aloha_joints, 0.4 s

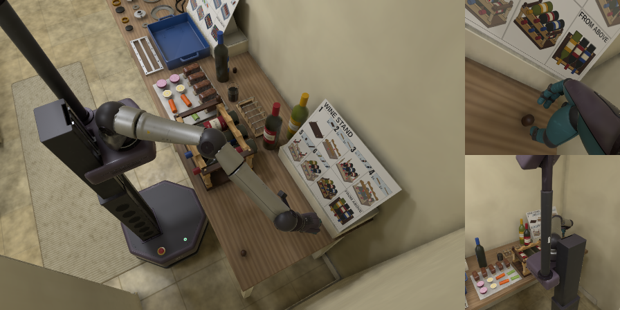R joints 43 90 -41 34 -93 -49 102, 553 -543 69, 0 0 -100, 98 -21 0, 41, tips 15 19 124, 23 75 125, 7 75 125, -10 40 67, -21 39 60. Torso joints 871. Base. Camera 165 -731 1255, 20 44 -87, 89 -45 -2
[0.756, 1.574, -0.716, 0.595, -1.619, -0.859, 1.778, 0.43, 0.015, 0.019, 0.124, 0.023, 0.075, 0.125, 0.007, 0.075, 0.125, -0.010, 0.040, 0.067, -0.021, 0.039, 0.060, 0.871, 0.000, 0.000, 0.000]

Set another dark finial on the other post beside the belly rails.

[0.802, 1.695, -0.719, 0.452, -1.613, -0.821, 1.808, 0.43, 0.015, 0.019, 0.124, 0.023, 0.075, 0.125, 0.007, 0.075, 0.125, -0.010, 0.040, 0.067, -0.021, 0.039, 0.060, 0.872, 0.000, 0.000, 0.000]
